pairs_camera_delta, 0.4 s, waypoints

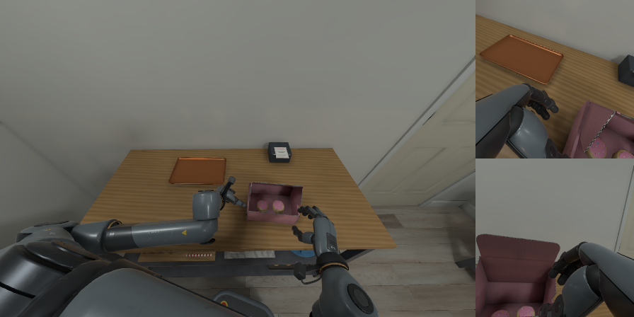R 198 198 504, -25 9 96, 50 -84 20, 41, tips 17 18 124, 26 75 125, 6 75 125, -15 75 121. L -4 162 635, 68 42 61, 54 27 -79, 70, tips 17 -3 124, 27 -90 125, 6 -90 124, -16 -90 121. Base. Head 18 45. Camera 697, 0 -71 -71

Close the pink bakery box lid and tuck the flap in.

R: position x=-39 y=-47 z=-15 rotation rx=+9.1 ry=+1.4 rz=-14.8 grip=+1 thumb thumb_x=+0 thumb_y=+1 thumb_z=-1 index index_x=+0 index_y=+1 index_z=+0 middle middle_x=+0 middle_y=+0 middle_z=+0 ring ring_x=+0 ring_y=+0 ring_z=+0 | L: position x=-15 y=-22 z=+18 rotation rx=-9.8 ry=+8.5 rz=-3.8 grip=+1 thumb thumb_x=+0 thumb_y=+0 thumb_z=+0 index index_x=+0 index_y=+0 index_z=+0 middle middle_x=+0 middle_y=+0 middle_z=+0 ring ring_x=+0 ring_y=+0 ring_z=+0 | base forward=+0 left=+0 turn_left=+0.0
